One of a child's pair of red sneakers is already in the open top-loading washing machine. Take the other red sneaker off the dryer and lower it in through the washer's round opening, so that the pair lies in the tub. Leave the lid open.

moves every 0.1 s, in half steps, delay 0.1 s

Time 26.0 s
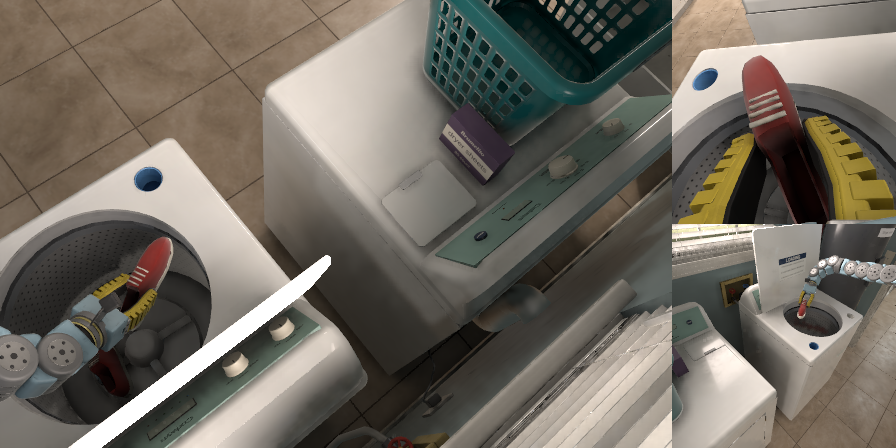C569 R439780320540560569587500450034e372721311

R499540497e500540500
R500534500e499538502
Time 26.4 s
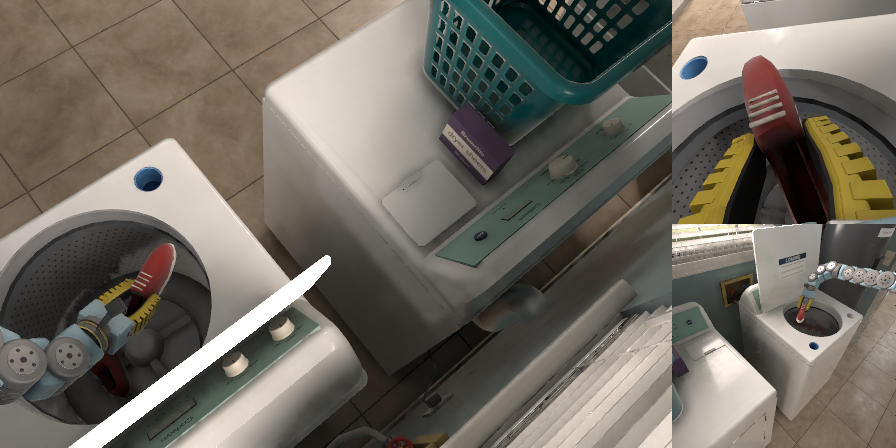C569 R439788320540561569586500450034e372731311

R502530501e500532500
R501532498e500534500
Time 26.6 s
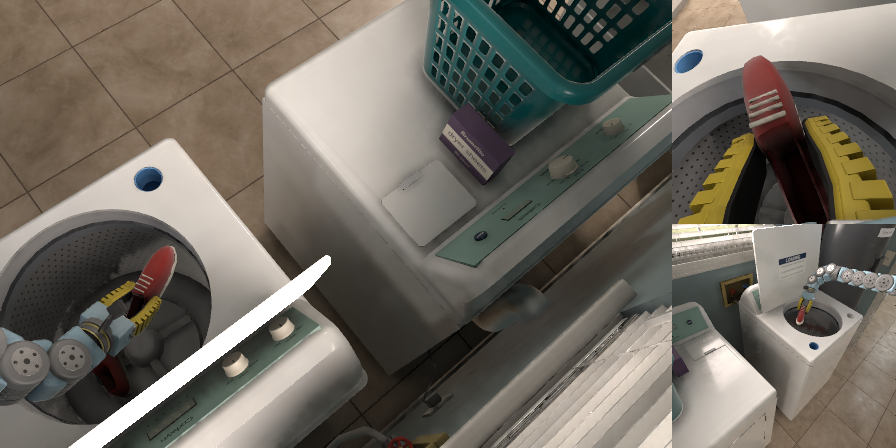C569 R439791320540561569587500450034e372733310

R500534500e500536500
R500534500e500536500
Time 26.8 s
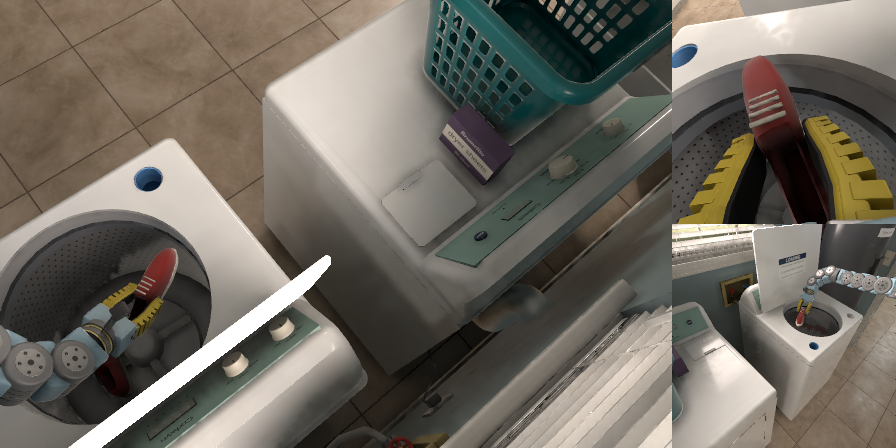C569 R439796320540561569587500450034e372739310

R500532500e500534500
R500528500e498530499
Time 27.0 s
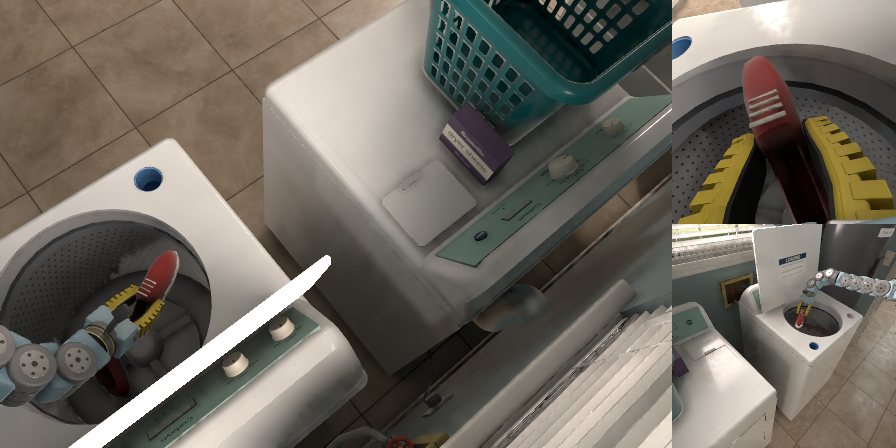C569 R439799320540561569587500450034e373741310

R501532498e498534499
R501534498e498538499
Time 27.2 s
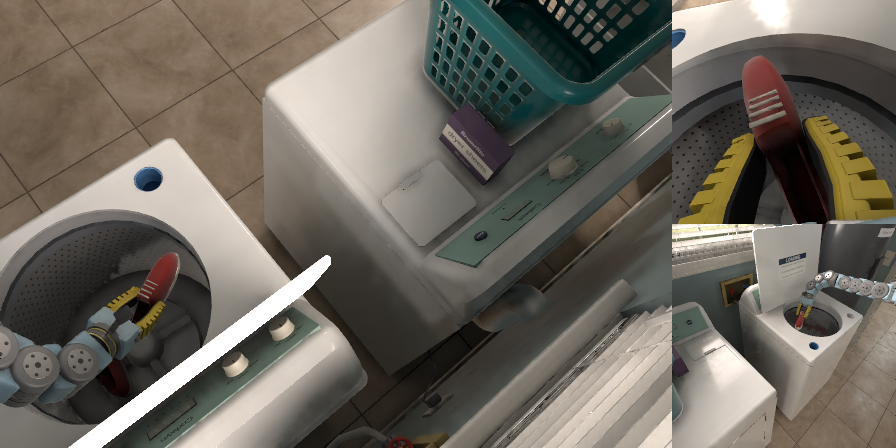C569 R439803320540561569586500450034e372746310

R500528500e497534501
R500514500e499522502
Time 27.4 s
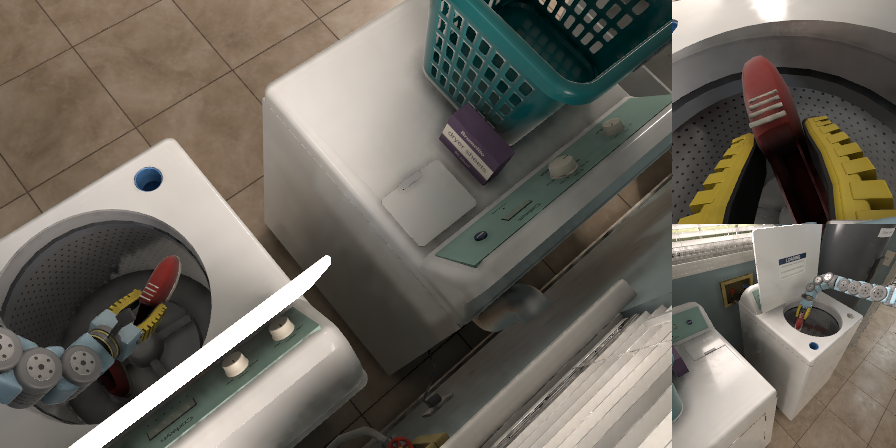C569 R439807320540561569586500450034e372750310

hold
hold
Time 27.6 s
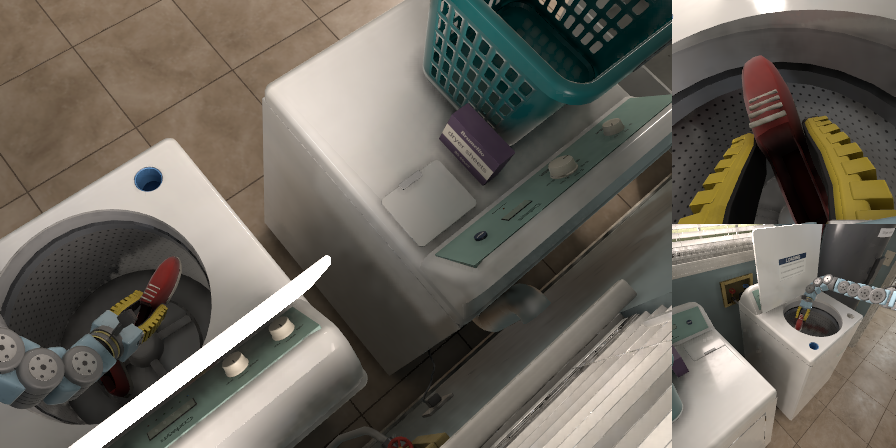C569 R439808320540561569587500450034e372751310

hold
hold
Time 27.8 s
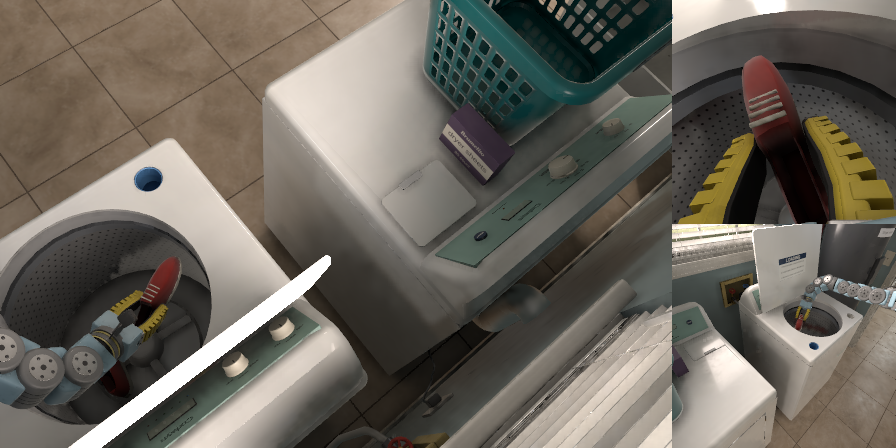C569 R439808320540561569586500450034e372751311

hold
R498526499496502502500e499496497
R498556499492504505500e505488489
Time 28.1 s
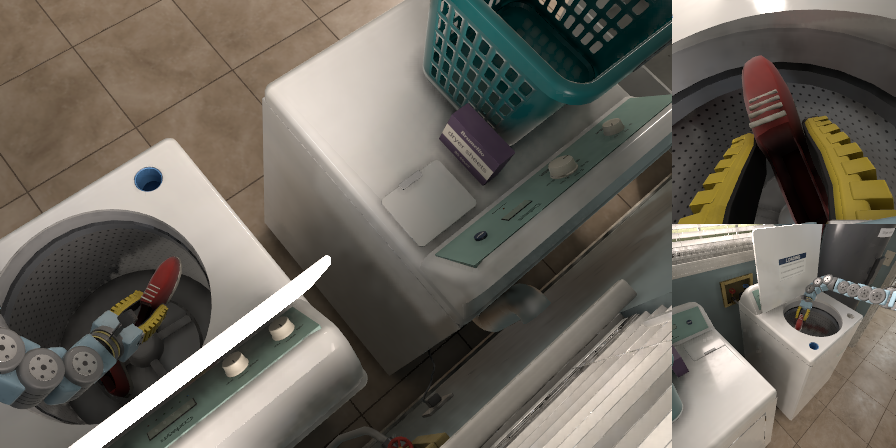C569 R439809320540561569586500450034e372751310

R498578503489508507500e506492494
R501586503483512508500e505500508
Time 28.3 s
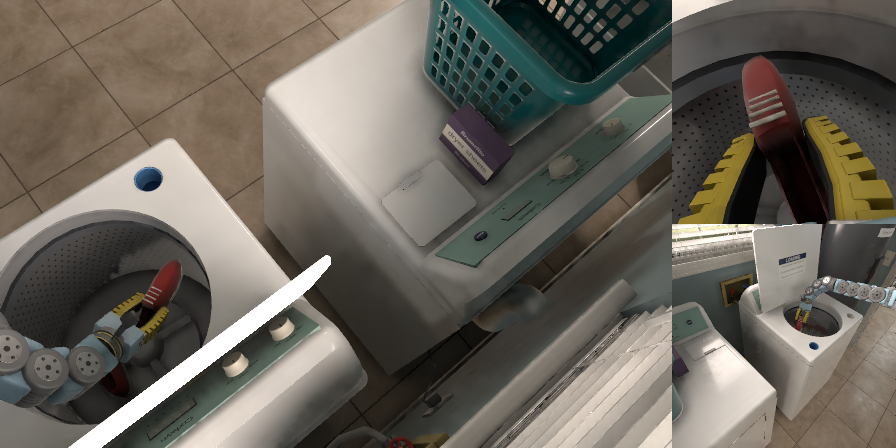C569 R439817320540564566585500448034e373751309

R498592511481518512500e503506518
R500592516482522515500
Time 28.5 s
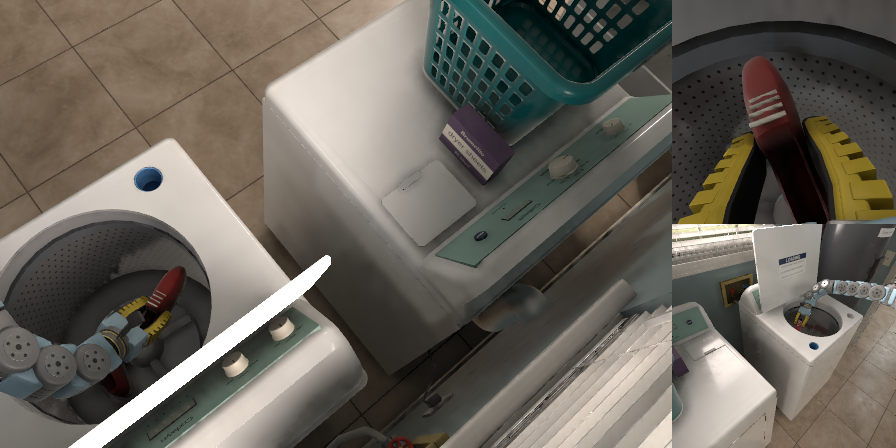C569 R439827321541569560583500444034e374752311

R498592518482526515500
R499592521482530515500
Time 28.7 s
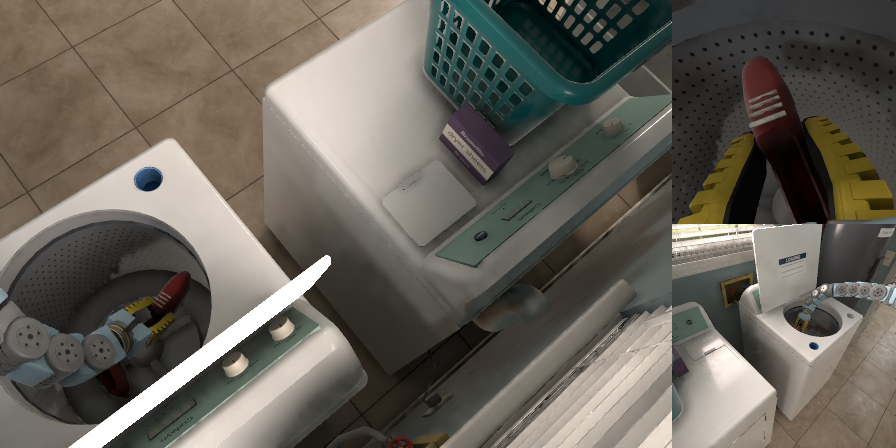C569 R439837323542574552577501437034e375754314

R497590524483532516500
R497586524482534517500
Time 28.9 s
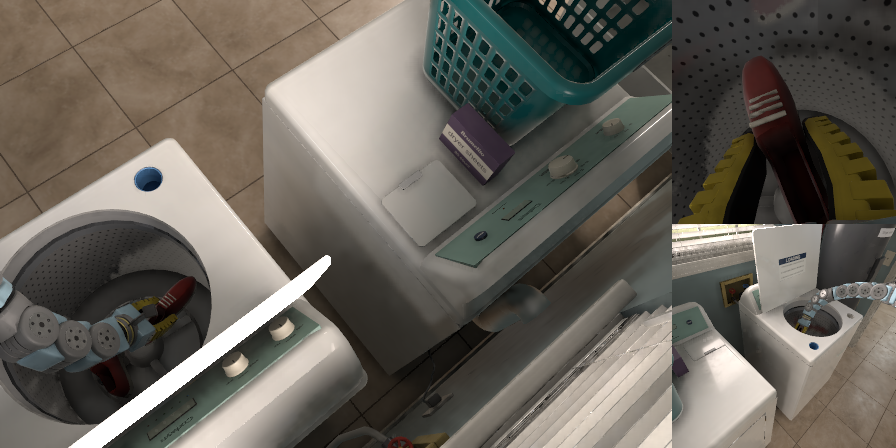C569 R440848325543579543569501428034e376756317

R497586524484534518500
R495588527486536519500
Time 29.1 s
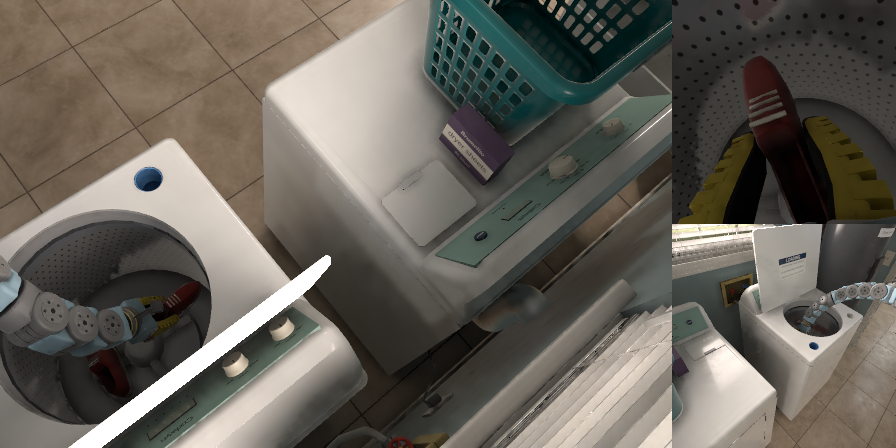C569 R439858328543584533560501420034e380759321

R493588526487536520500
R492586525490536520500
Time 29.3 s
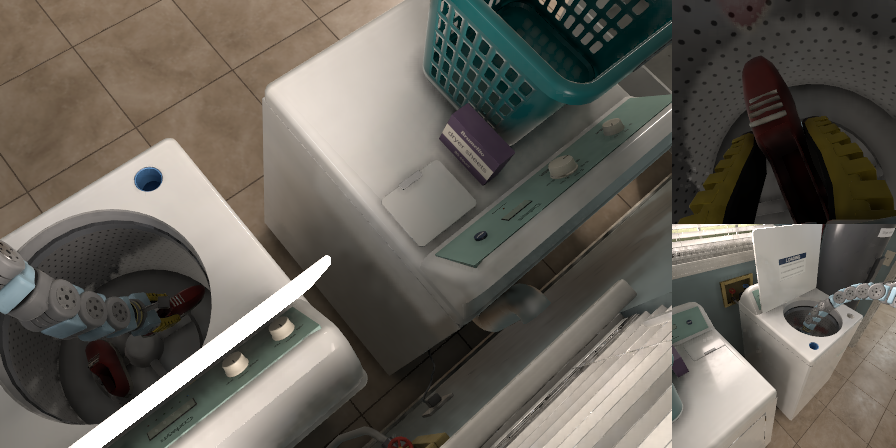C569 R439868331541588523548501412034e385764325

R491580523491536518500e550540537
R488576523491534518500e550542540
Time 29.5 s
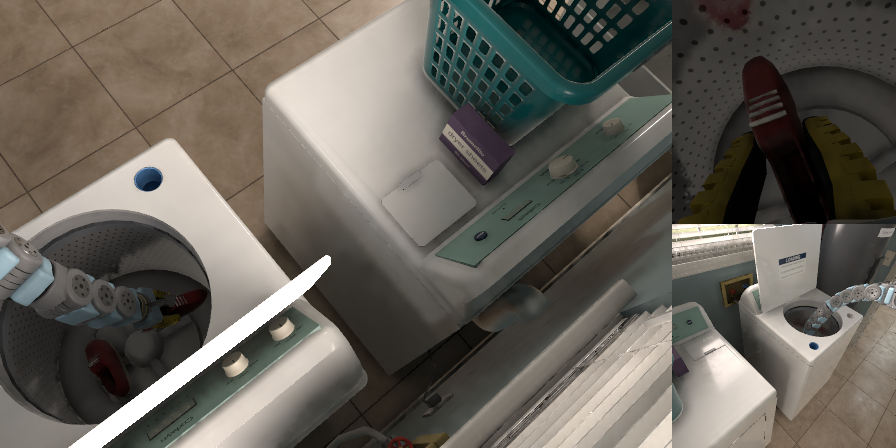C569 R438878334538591516536501407034e389769328

R490570520495530516500e549544535
R492564516496526514500e547544534
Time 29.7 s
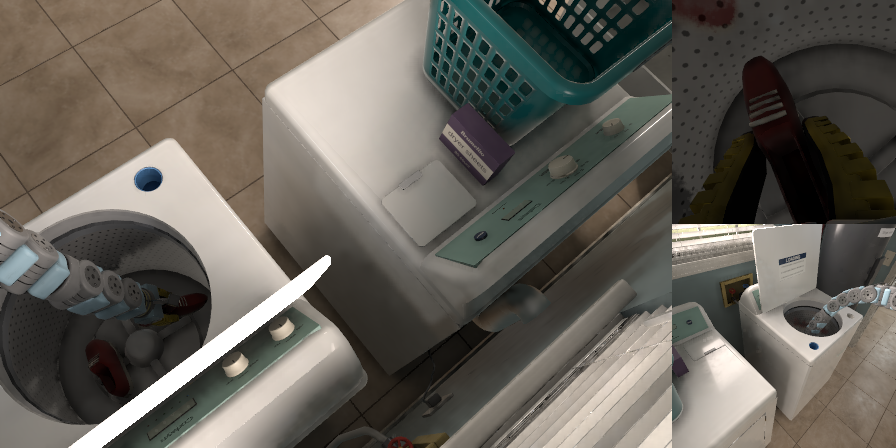C569 R436887336534594509524501403034e394774332

R489554510495522511500
R491542506496518507500
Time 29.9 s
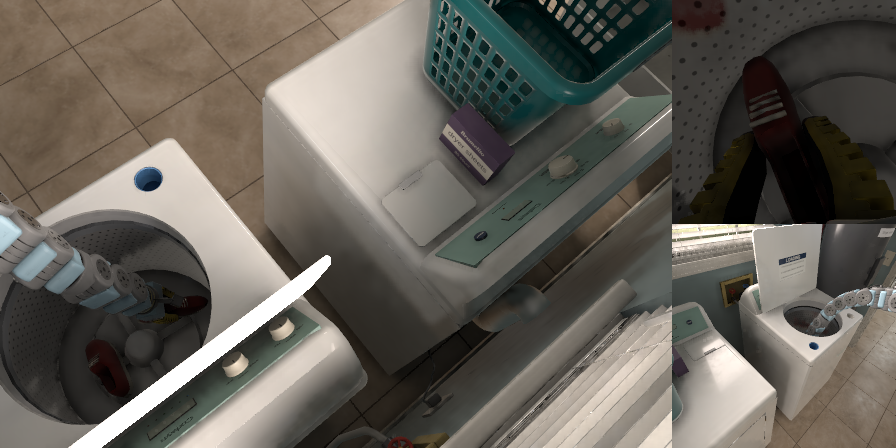C569 R435894338530595506515501401033e397779336

R492530502497512505500
R492520505500508504540
